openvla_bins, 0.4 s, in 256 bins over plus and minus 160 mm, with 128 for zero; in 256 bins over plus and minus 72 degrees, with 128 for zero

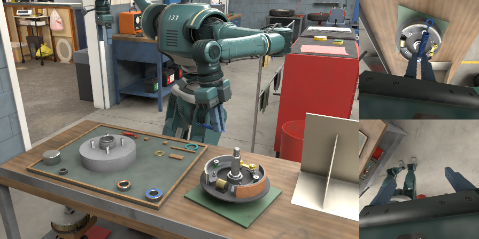R -357 -382 1572, 0 92 39, -51 -33 79, 110. L 109 19 907, 20 93 31, 60 -36 71, 11. Base. Camera 1444, 0 -92 -39

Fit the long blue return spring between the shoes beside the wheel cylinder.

128 128 128 128 128 128 255 157 149 82 129 132 129 0 128 128 128
